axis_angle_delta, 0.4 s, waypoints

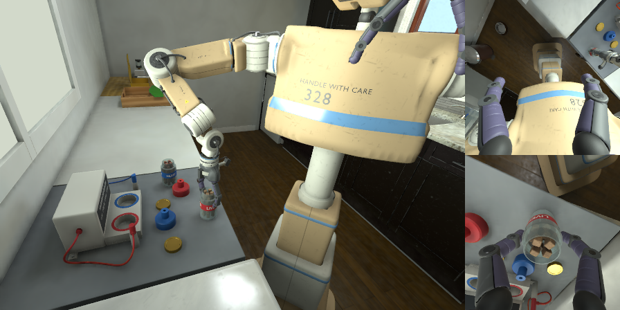R 217 -333 78, 0 0 -100, 41 91 0, 55, tips 0 -36 146, 0 35 146. L 275 72 579, 0 0 -100, 0 -100 0, 126, tips 0 75 146, 0 -74 147. Base. Camera 759 2 609, -79 -37 -48, -45 89 6

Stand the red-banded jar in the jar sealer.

right position: 0.6 -0.7 4.5; rotation: 0.20 -0.14 -0.97 1.0; gripper: 4.0; thumb: 0.0 1.9 -0.4; index: 0.0 -2.8 -0.7
left position: 0.0 0.0 0.0; rotation: -0.75 -0.66 0.00 0.1
base: 0.0 0.0 0.0
